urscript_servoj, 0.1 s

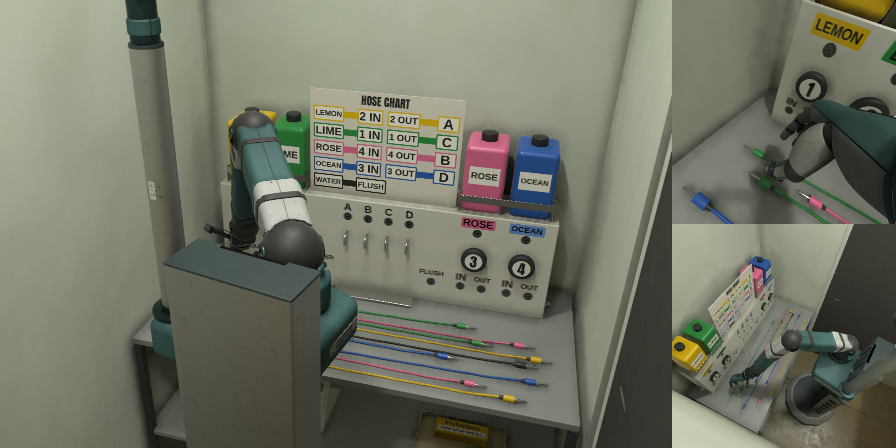R joints -45 64 92 -19 37, 496 481 129, -12 40 -91, 96 27 -1, 27, tips 15 18 124, 15 76 125, 6 44 74. Torso joints 820. Base. Camera -812 -524 1072, 80 40 -45, 45 -89 1
servoj([-0.7839, 1.1110, 1.6055, -0.3275, 0.6521])
rq_move(184)
set_thumb([0.015, 0.018, 0.124])
set_index([0.015, 0.076, 0.125])
set_middle([0.006, 0.044, 0.074])
set_torso([0.820])
set_base([0.000, 0.000, 0.0000])

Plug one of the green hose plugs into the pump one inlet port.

servoj([-0.7910, 1.2500, 1.4477, -0.3364, 0.6975])
rq_move(183)
set_base([0.000, 0.000, 0.0001])
